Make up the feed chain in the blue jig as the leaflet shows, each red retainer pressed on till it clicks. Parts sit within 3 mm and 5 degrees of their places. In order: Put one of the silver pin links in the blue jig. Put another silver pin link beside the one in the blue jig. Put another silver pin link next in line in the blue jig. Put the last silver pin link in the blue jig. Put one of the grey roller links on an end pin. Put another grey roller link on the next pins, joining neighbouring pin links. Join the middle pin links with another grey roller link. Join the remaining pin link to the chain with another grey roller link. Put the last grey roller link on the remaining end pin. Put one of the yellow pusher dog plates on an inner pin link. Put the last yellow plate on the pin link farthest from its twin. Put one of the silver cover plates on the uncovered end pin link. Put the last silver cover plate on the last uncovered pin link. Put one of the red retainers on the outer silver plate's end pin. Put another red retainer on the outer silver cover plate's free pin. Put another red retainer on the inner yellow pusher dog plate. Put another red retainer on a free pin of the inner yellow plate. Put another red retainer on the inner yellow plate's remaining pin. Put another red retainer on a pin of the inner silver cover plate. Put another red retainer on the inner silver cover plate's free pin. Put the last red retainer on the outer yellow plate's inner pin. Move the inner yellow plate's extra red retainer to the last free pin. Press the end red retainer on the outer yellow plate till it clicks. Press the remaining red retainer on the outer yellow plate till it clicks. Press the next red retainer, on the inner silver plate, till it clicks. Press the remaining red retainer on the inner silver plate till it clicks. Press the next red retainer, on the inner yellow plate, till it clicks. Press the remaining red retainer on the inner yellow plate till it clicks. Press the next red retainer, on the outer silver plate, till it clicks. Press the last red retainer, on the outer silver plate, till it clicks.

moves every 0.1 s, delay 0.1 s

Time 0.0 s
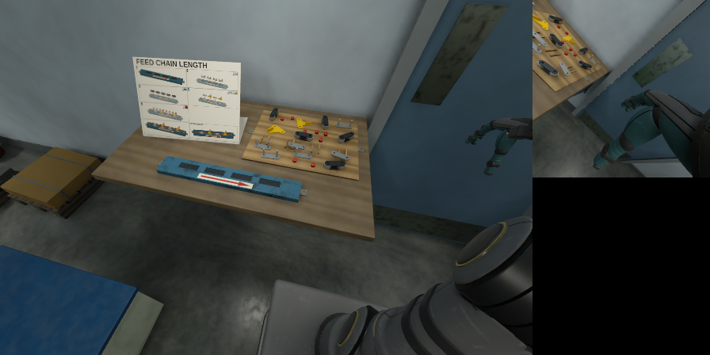C550 R618585336500600500523500597081t513490603i518589604m503590605e554549261 E513550

hold
R500497500
R500490500e500491500
R500481500e500482500
R501473501e500475500
R501472501e501473500
R501476501e500473500
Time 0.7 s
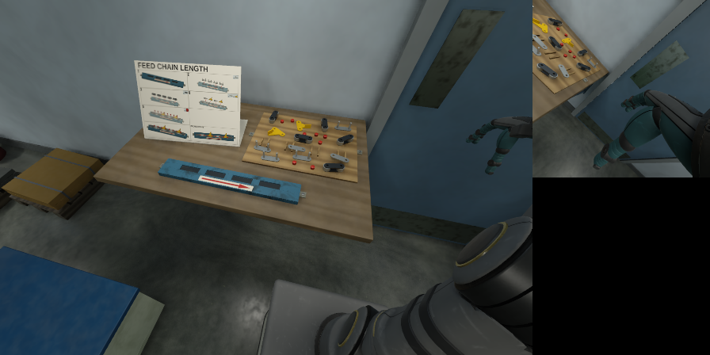C550 R620580337500600500522500597081t513490603i518589604m503590605e557544262 E513550

R500485500e500481500
hold
hold
hold
hold
B504504500
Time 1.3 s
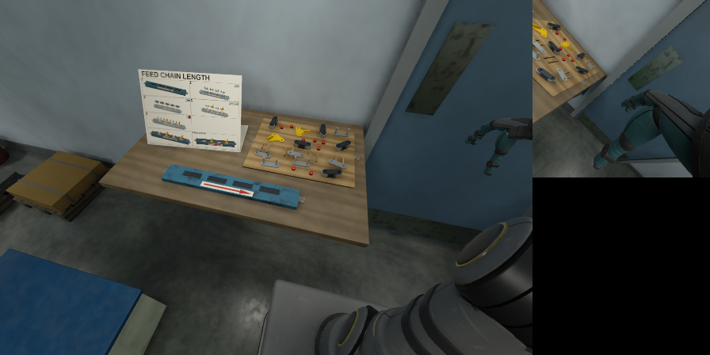C550 R619583337500600500522500598081t513490603i518589604m503590605e556547262 E513550

B512512499
B522522498
B531530497
B539537497
R500500502 B544542496
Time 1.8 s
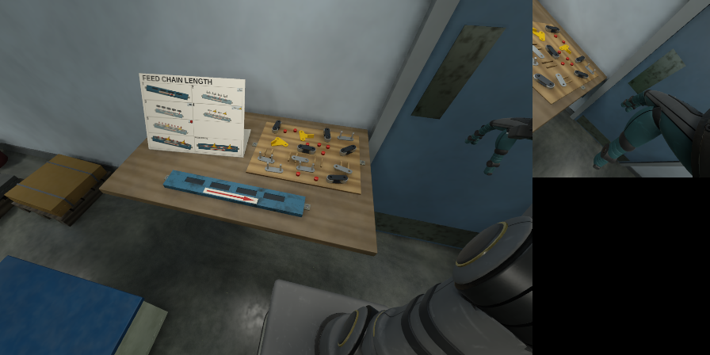C550 R616579342500600500522500597081t513490603i518589604m503590605e553543268 E513550

B546544496
B545544496
B542541496
B536535497
B528527497
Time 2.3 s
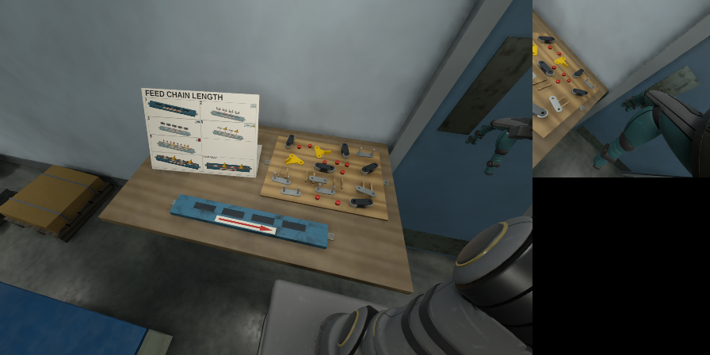C550 R619584339500600500523500597081t513490603i518589604m503590605e555548264 E513550

B519519498
B509509499
hold
hold
hold
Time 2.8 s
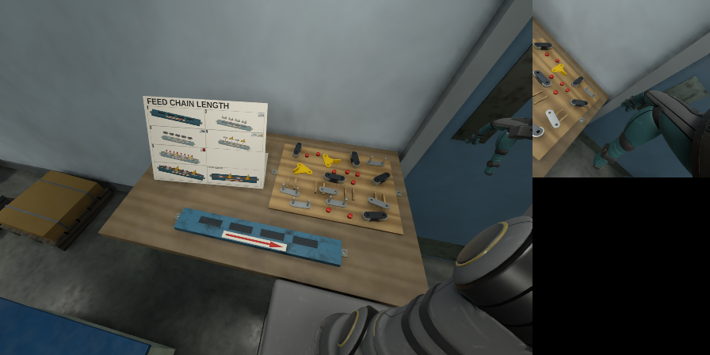C551 R617585335500600500523500597081t513490603i518589604m503590605e554549260 E513550

hold
hold
hold
hold
Ri499500500m500496500
Ri498500500m500476497
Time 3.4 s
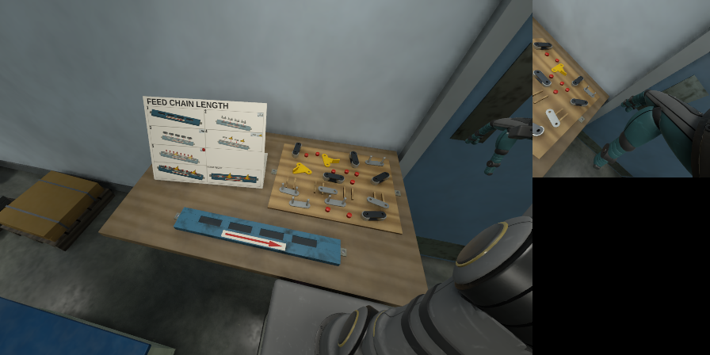C550 R618583336500600500523500597081t513490603i518589604m503589605e555547262 E513550

Ri496500500m501455480
Ri496500500m501455466
Rm501473462
Rm501490477
Rm501498490
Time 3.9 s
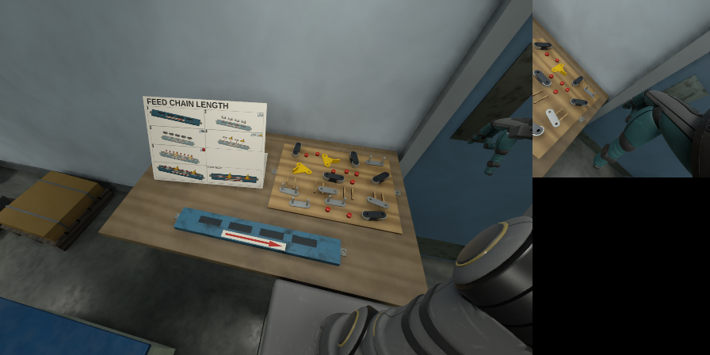C550 R618583336500600500523500597060t513489603i513588604m505537566e555547262 E513550

Rm500499496
Rm500500498
R500501501500501500500
R501503504499503501500
R501507507497506503500
R501511512495510505500
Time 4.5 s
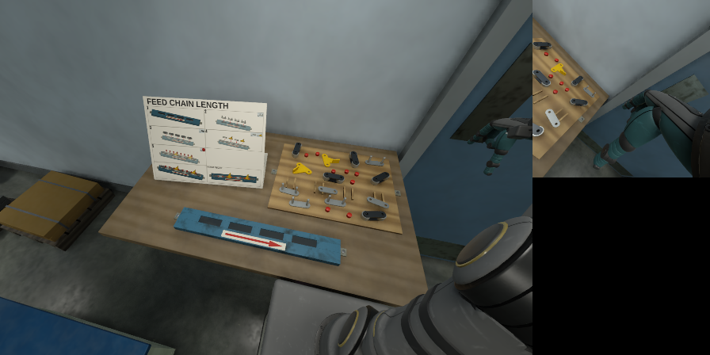C550 R618584337500600499525501597060t513489603i513588604m505537562e555547263 E513550

R502516516494515506500
R502519521494519507500
R502523526493523507500
R502526531493527507500
R502529535494531505500e511512528
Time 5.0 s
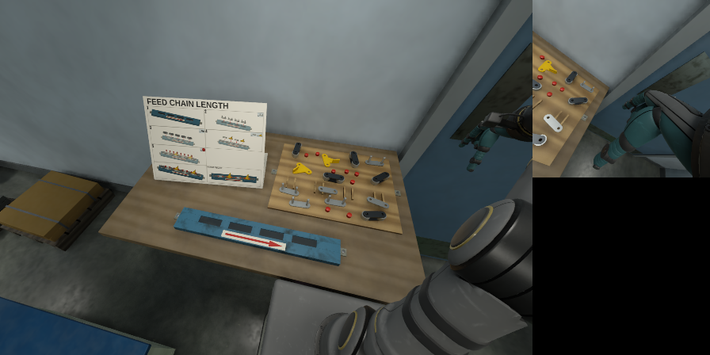C550 R619591344489599492547513587060t513489603i513588604m505537562e559550271 E513550

R501531539496533503500e510514529
R500533543499535501500e508516531
R499533546502536499500e506519534
R498534548504536498500e504521535
R496533550507535496500e502523534
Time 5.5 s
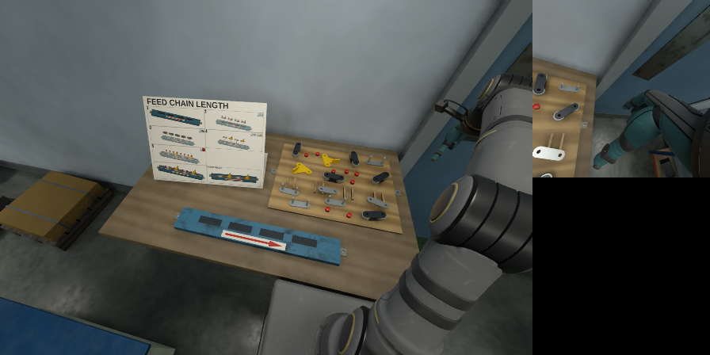C550 R619604361481598495582518554060t513489603i513588604m505537562e563557284 E513550

R494532550511534495500e499524534
R492530550514532494500e497524531
R490528548516529493500e495525529
R488525545517526494500e494524527
R487523541518523494500e493523524
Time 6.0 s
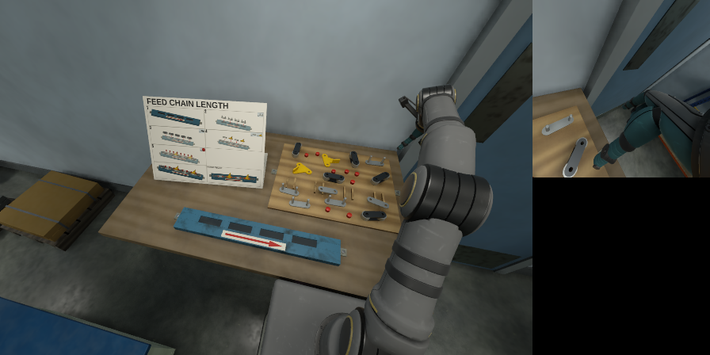C550 R617616381490598516598508516060t513489603i513588604m505537562e563566295 E513550

R486520537518520495500e493521521
R487517532517516496500e493519517
R489514526515513497500e494517514
R491510520512510498500e494513511
R493507514509507499500e496509507
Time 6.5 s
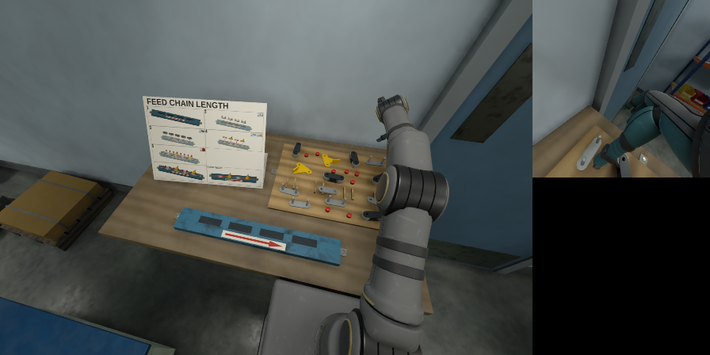C550 R611625398505591541599500487060t513489603i513588604m505537562e559576305 E513550

hold
hold
R500500501
hold
hold
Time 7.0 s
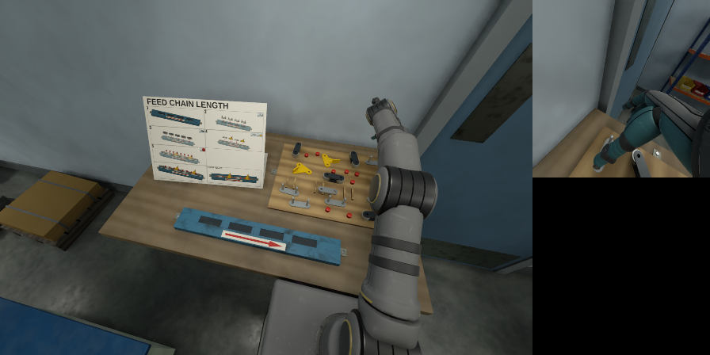C550 R610626400508588546599500483060t513489603i513588604m505537562e559577306 E513550

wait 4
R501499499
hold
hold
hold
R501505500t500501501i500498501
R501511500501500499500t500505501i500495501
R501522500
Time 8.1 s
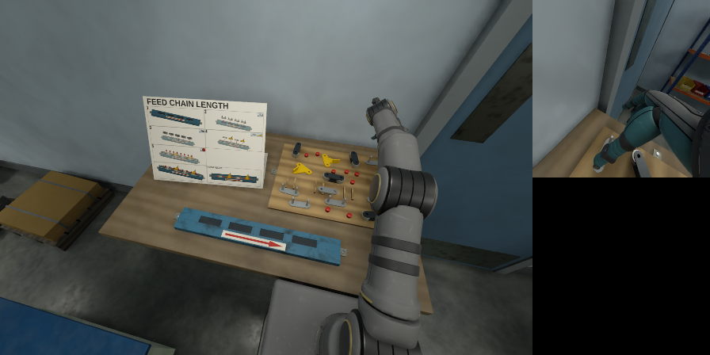C550 R610628401508588546599500483058t513491604i513585605m505537562e559578306 E513550

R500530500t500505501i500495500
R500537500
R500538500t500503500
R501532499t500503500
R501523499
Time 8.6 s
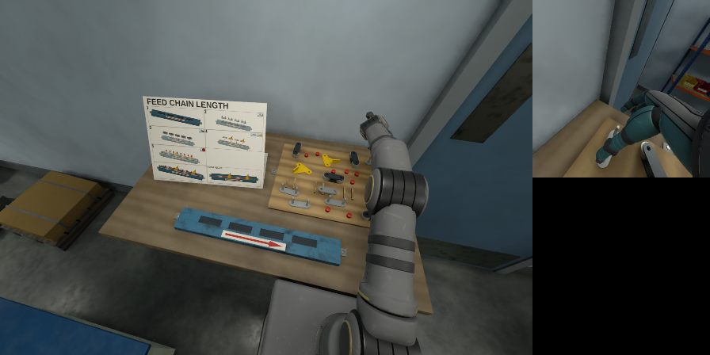C550 R610642401509588547599500483049t513497605i513580605m505537562e558581308 E513550

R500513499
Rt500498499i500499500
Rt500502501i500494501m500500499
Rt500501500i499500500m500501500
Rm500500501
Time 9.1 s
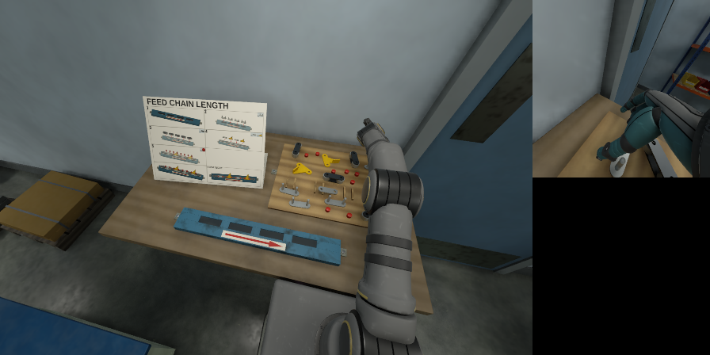C550 R610645400509588547599499483046t513498605i513577606m505537562e558582309 E513550

Rm500500501
Ri500501500
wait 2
R500499497497501501500
R498498494493502501500
R495498489488504502500
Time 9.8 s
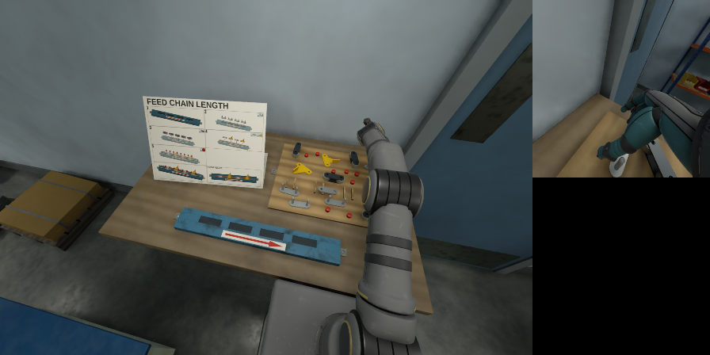C550 R610645400509589544598500482047t513499605i512580605m505537563e558583309 E513550

R492498485484505503500
R492498485485505504500
R494499487488504503500
R496500492492503502500
R498500496496501501500
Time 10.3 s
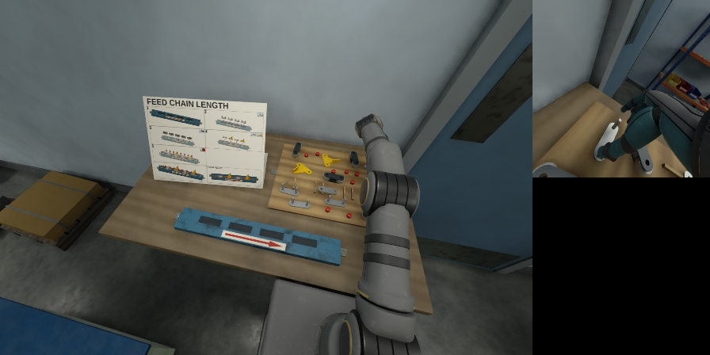C550 R607645394507596527597500476047t513499605i512580605m505537563e558585310 E513550

hold
hold
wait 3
R501502500
R501506500
R501511499
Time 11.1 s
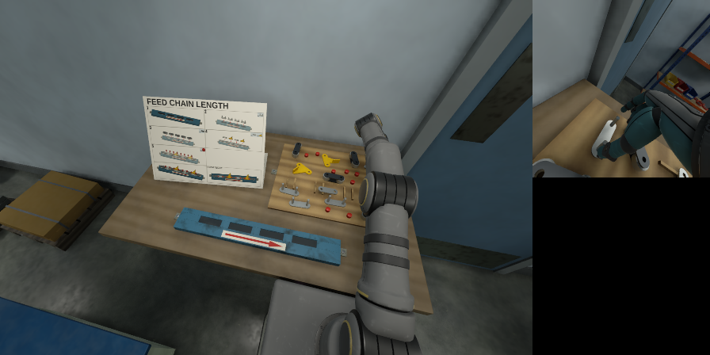C550 R607645394507597525597500476047t513499605i512580605m505537563e558586311 E513550

R501514499
R501513499
R500510500t500502500i500498500
R500506500t500508500i500492500
R500504500t500502500i500498500m500500499
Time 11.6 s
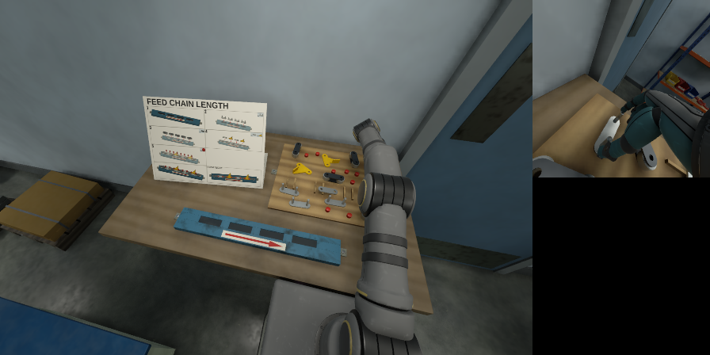C550 R607650393507597525597500476045t513500605i512578605m505537563e558588311 E513550

Rt500504500i500496500m500500498
Ri500497500m500500499
Rt500503500i500496500
Rt500499500i501500500m500500501
Rt500503500i501496500m500500499
Rt500504500m500500497
Ri500495500
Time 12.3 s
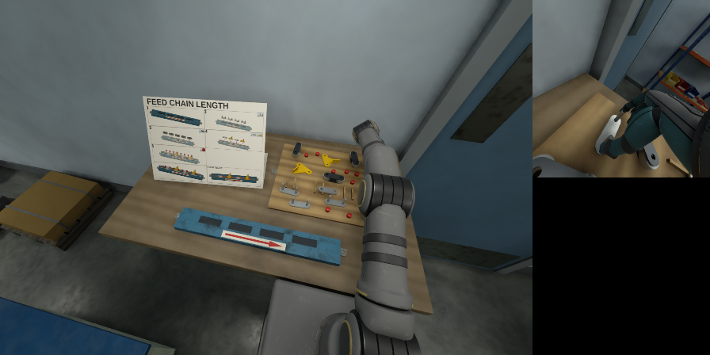C550 R607651393507597525597500476038t513504605i513573605m505537562e558588311 E513550

Rt500505500m500500497
Ri500495500m500500498
Rm500500498
R498496498500498500500
R493491495500496500500
R484481490500490500500
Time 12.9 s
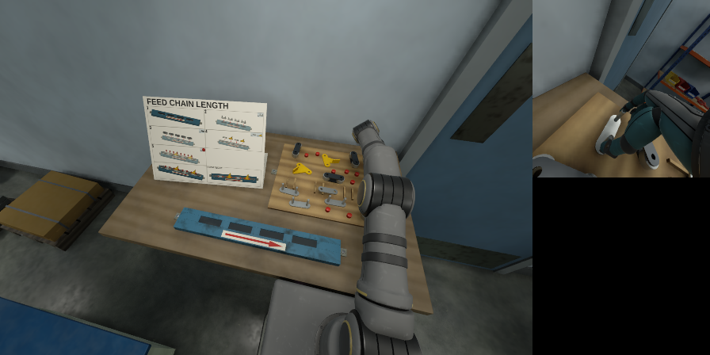C550 R607651393506597525597500477037t513505605i513573605m505537557e558586311 E513550

R472471483500483500500
R461467477500476500500
R451472471500470500500
R445482467500467501500e488447450
R442492466499465501500
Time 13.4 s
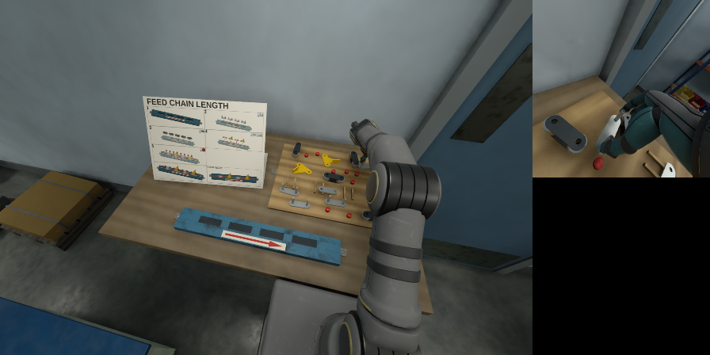C550 R595641387500596527600499502037t513505605i513573605m505537557e553567300 E513550

R441498466499464500500
R441500468499464500500
R441500469499464500500
R442500470499464501500
R442500471499464500500
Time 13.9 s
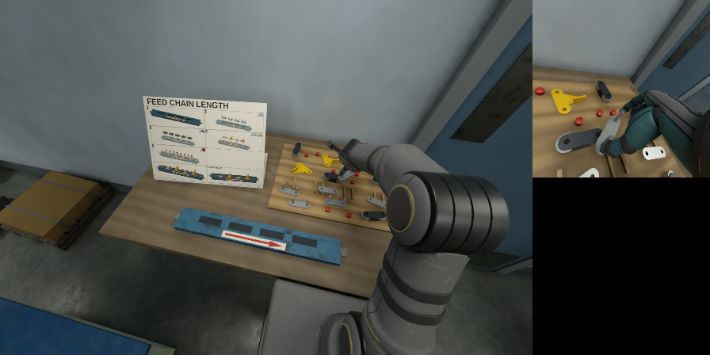C550 R570639373488596523586499551037t513505605i513573605m505537557e548552281 E513550

R442501472499464500500
R441501473500464500500
R441501475500464501500
R442501477500465501500t502505500i500495500
R443501479500466500500
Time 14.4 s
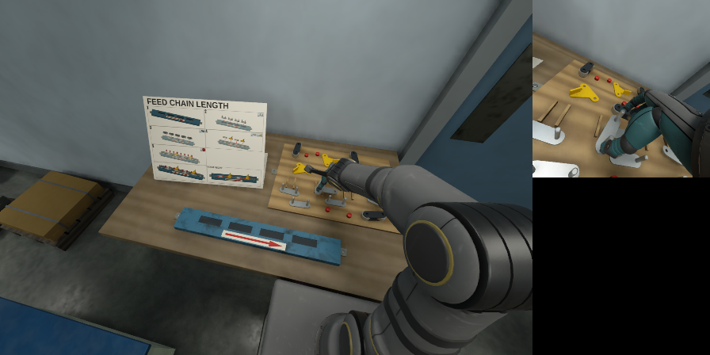C550 R542639360477597512544499590037t513505605i513573605m505537557e546547266 E513550

R444501480499467500500
R442501482499466500500
R440500483499465501500
R438499484500464501500t499504500
R438497484500464502500
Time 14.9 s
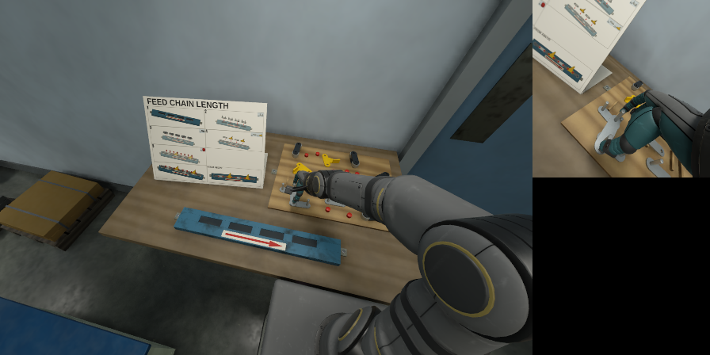C550 R520640351476597500502500600037t514505605i513573605m505537557e549547265 E513550

R438497485500463502500
R438498486499463502500
R437498487499464502500
R437498487499464501500
R437499488500464501500
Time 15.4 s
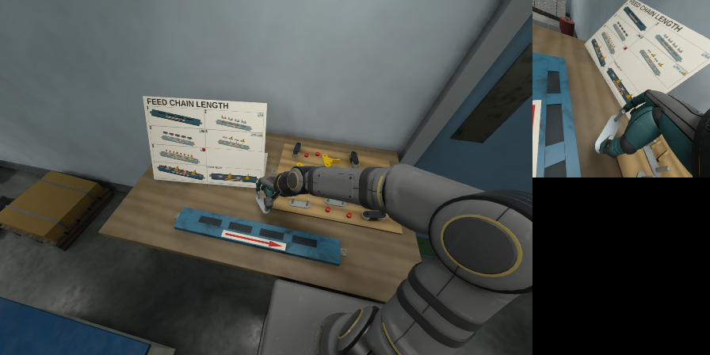C550 R494639344479597487451501587037t513505605i513573605m505537557e558551275 E513550

R437499488500464501500
R437499488500464501500
R439502489499466501500
R444508490499468501500
R453515491499473501500
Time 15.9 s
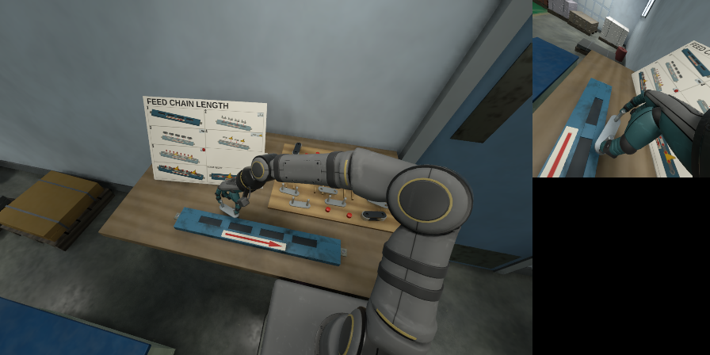C550 R468639339488597478414501551037t513505605i513573605m505537557e555563295 E513550

R466518493500480501500
R479516495500488501500
R490509498
hold
R500500500
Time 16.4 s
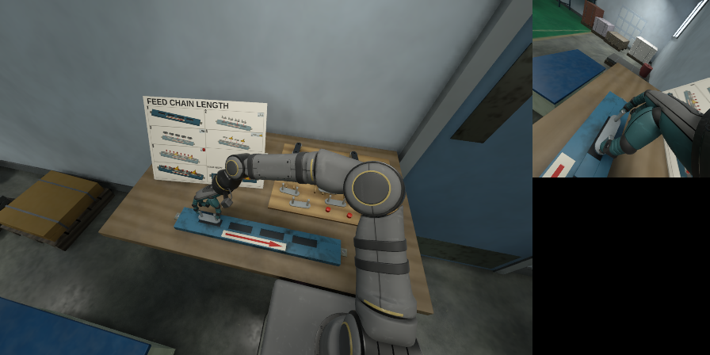C550 R454646336494596474403501525037t513505605i513573605m505537557e546574306 E513550

hold
hold
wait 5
R501498501
hold
hold
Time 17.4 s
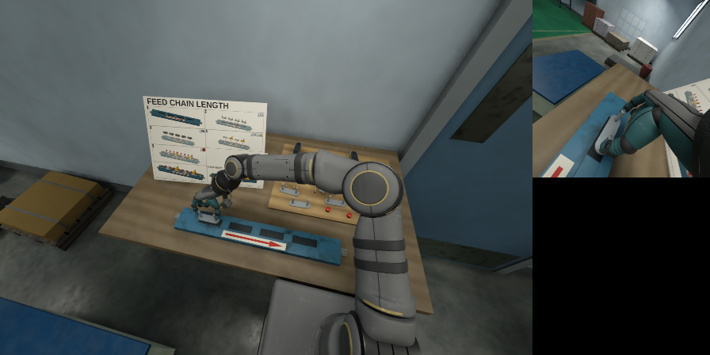C550 R453646336494596474403500525037t513505605i513573605m505537557e546575306 E513550

hold
R502500498503499500500
R503501497506498500500
R504502497509498500500
R504503497509498501500
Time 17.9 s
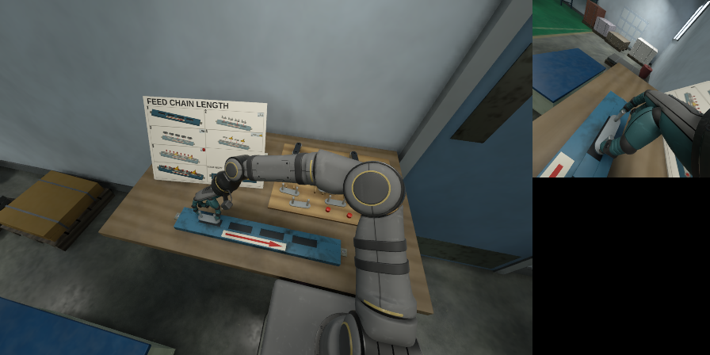C550 R454646336494597478403499524037t513505605i513573605m505537557e546574306 E513550

R503504498
R502503498
R501502499501500500500
R501501498
R502500497
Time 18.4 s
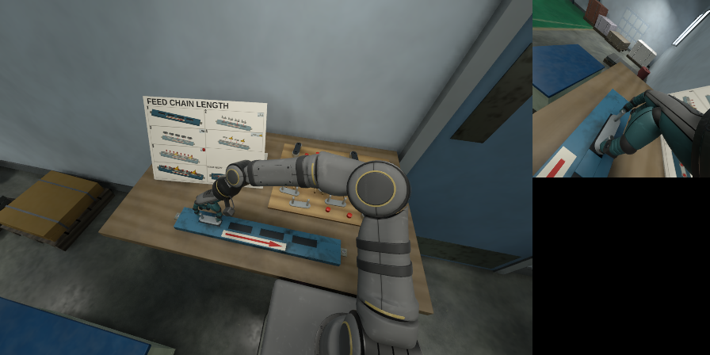C550 R454648335494599485403497522037t513505605i513573605m505537557e547572304 E513550

R502499495
R502499496
R502499497
R502500500497500500500
R502500502494500500500
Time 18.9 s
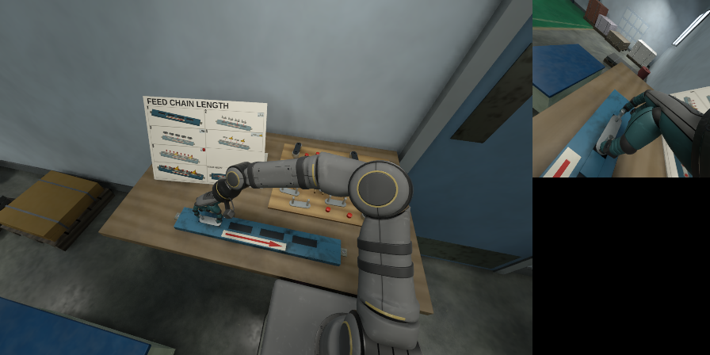C550 R455648334494599484403497523037t513505605i513573605m505537557e547571304 E513550

R502501504492500500500
R501501505491500499500
hold
hold
hold
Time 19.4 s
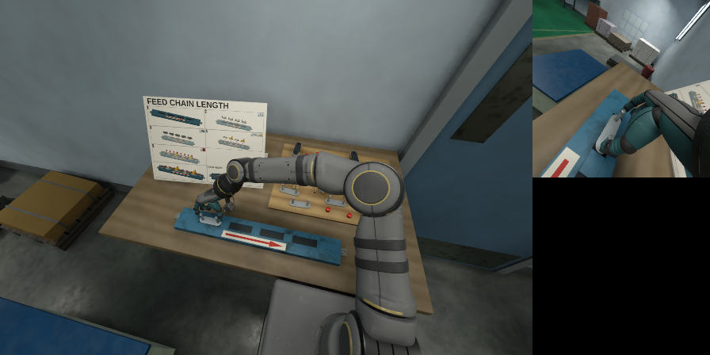C550 R455649335495597475403501523037t513505605i513573605m505537557e547575306 E513550

hold
hold
R501500500t499502500i500497500
Rt500501500i500500501
Rt500499500i500501500
R501500500t500498500i500501500
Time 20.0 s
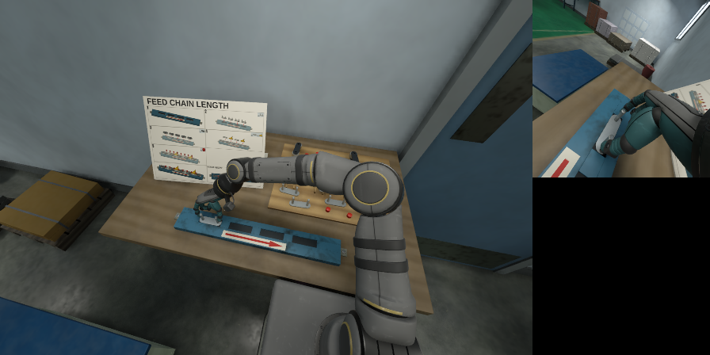C550 R455649335495597475403501523037t513505605i512574605m505537557e547576307 E513550

Rt500497500i500502500
Rt500497500i500503500
Rt500497500i500504500m500500501
Ri500502500m500500503
R501496500t500498500m500500504
R501490500m500500504
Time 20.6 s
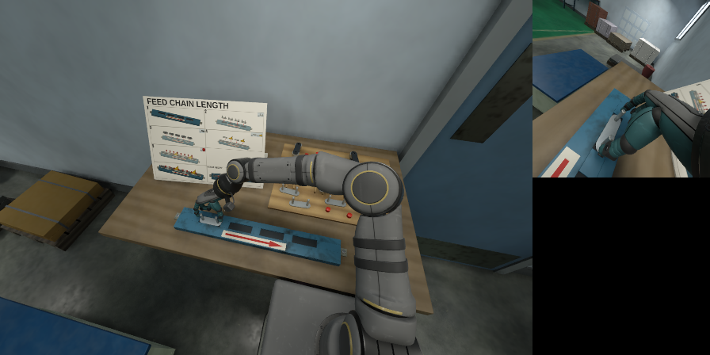C550 R455649335495597475403501523044t513501605i512579605m505537559e547576307 E513550

R504481501t500498500i500501500
R508472503t500499500
R518470508m500500501
R531477514
R545486521
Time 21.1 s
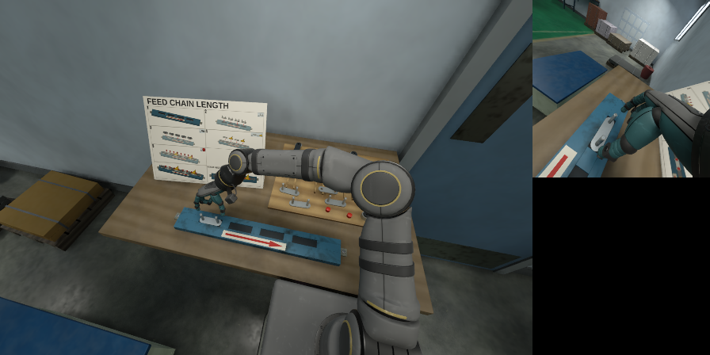C550 R458640336495597475403501523046t513499604i512580605m505537562e549572304 E513550

R556494526e536506497
R563497529
R566499530
R567499531
R566499531
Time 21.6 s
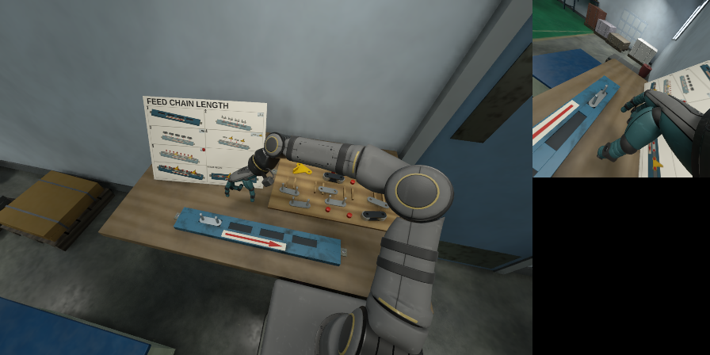C550 R485638349494597475403500523046t513499604i512580605m505537562e566574302 E513550

R567499531502501499500
R567499530505502498500
R564503528511504497500
R558509525516507495500
R548514520518508495500
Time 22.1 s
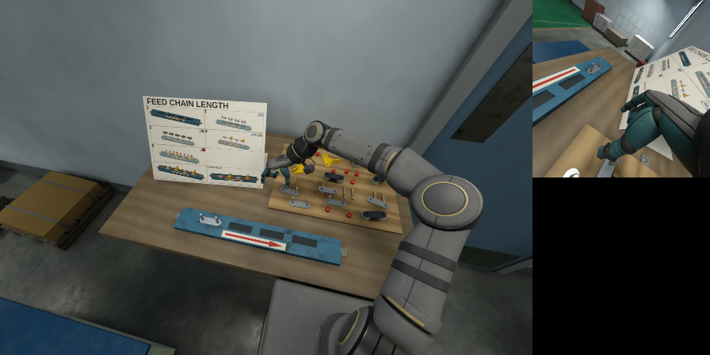C550 R509638360495598482403500526046t513499604i512580605m505537562e574576299 E513550

R534517514516507495500
R521514508511504496500
R510509504
hold
hold
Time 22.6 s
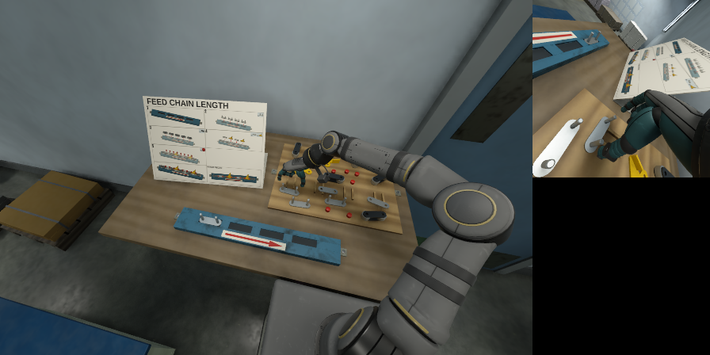C550 R521644366501600500406500533046t513499604i512580605m505537562e580574293 E513550

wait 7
R500500500
hold
hold
R500503500
R500507499
R500512499499500501500
R500516499
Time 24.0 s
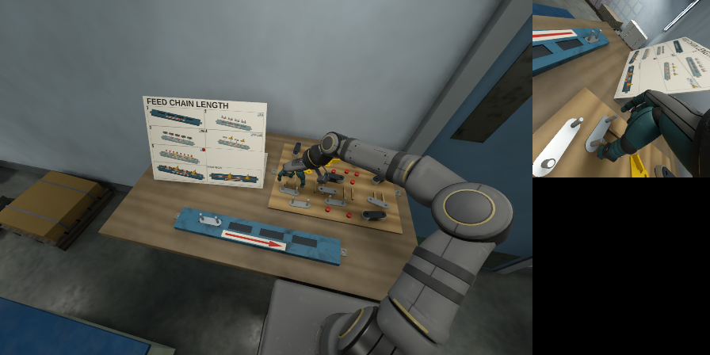C550 R521645366501600500406501533046t513499604i512580605m505537562e580575293 E513550

R500515500
R500511500t500503500i500498500
R500507500t500508500i500492500
Rt500502500i500499500
Rt500505500i500496500m500500498
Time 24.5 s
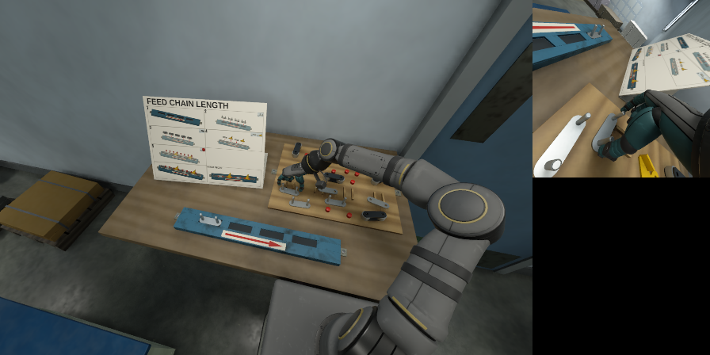C550 R521650366500600499406500533042t513502605i512577605m505537562e581577295 E513550

Ri500497500m500499500
R501500500t500504500m500500501
Rt500499500i501500500m500500501
Rt500503500i501496500m500500499
Rm500500497
Rt500505500i500495500
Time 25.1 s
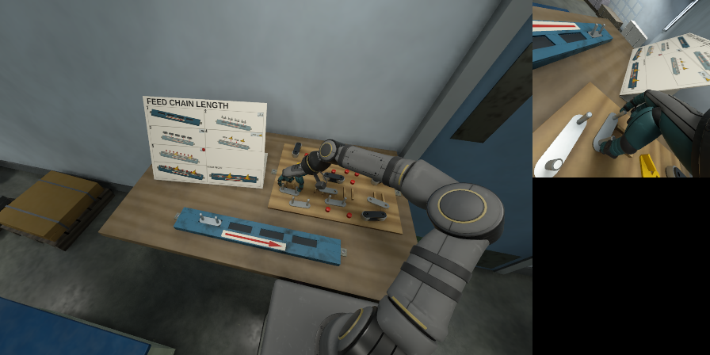C550 R521651366500600499406500533037t513505605i513574605m505536562e581577295 E513550

Ri500495500m500500497
Rt500505500m500500497
hold
R498497499
R494494499
R486488497500499500500
R477484495
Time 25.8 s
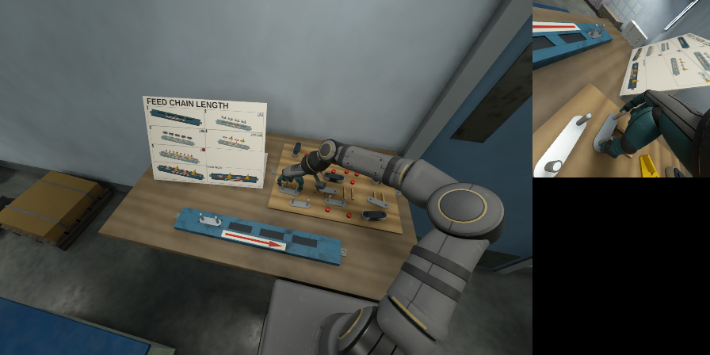C550 R520650365500600499406500533036t513506604i513573605m505536557e580576295 E513550

R467483490500498500500
R459488486
R454494481500498500500
R452498476500497500500
R454499469
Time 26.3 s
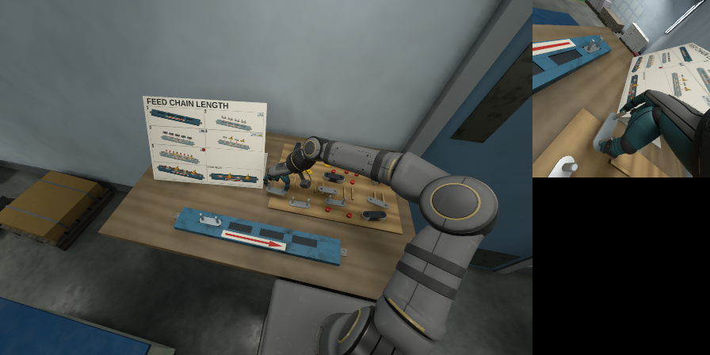C550 R506645361500600499405500531036t513506604i513573605m505536557e574572295 E513550

R457499462500497500500
R460499456
R463499450500497501500
R468500449t502505500m500501499
R474500452500497500500
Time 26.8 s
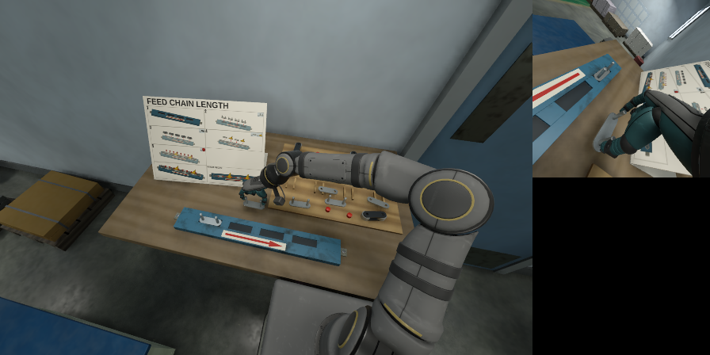C550 R488645345501600500404501527036t513506604i513573605m505536557e566565293 E513550

R480500461
R486500472
R493500483
Rt499505500
R500499497
